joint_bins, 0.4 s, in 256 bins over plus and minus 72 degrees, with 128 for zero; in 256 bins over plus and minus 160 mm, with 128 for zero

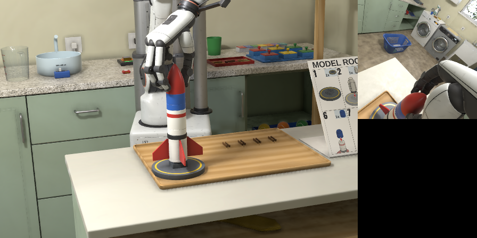R joints -18 10 83 -61 90 53, 652 70 258, 4 4 -100, 57 -82 -1, 40, tips 22 34 176, 34 96 178, 8 93 177, -14 61 79, -31 59 72. Torso joints 368. Base. Camera 2207 110 602, -96 -2 -28, -1 100 -3

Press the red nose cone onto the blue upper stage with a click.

128 128 125 127 132 124 47 128 128 128 128 128 128 128 128 128 128 128 128 128 128 128 128 128 128 128
